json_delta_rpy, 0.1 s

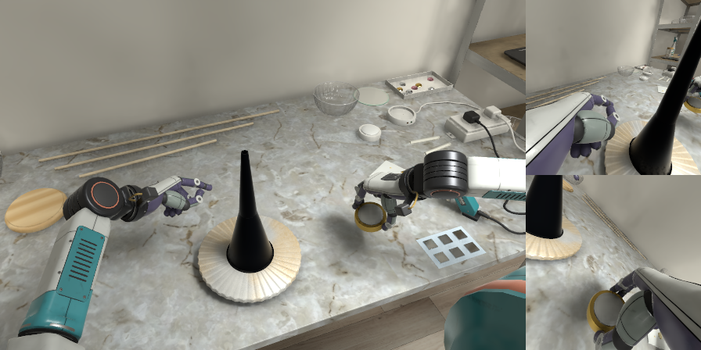R 565 -161 86, 3 2 -100, 95 30 3, 64, tips 15 7 122, 24 87 123, 6 85 123, -8 28 65, -17 31 56. L 638 209 150, -23 -61 -76, -92 40 -4, 0, tips 33 -78 94, 29 -111 116, 5 -29 74, -8 -26 69, -19 -29 64. Camera 90 255 740, 70 -23 -67, -33 -94 -1

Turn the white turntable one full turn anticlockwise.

{"right": {"position": {"x": 16.4, "y": 9.9, "z": 2.6}, "rotation": {"roll": -3.5, "pitch": -1.2, "yaw": 1.8}, "grip": 0.52}, "left": {"position": {"x": 3.4, "y": 0.8, "z": -5.8}, "rotation": {"roll": 2.9, "pitch": -1.2, "yaw": -2.7}, "grip": 0.01}}
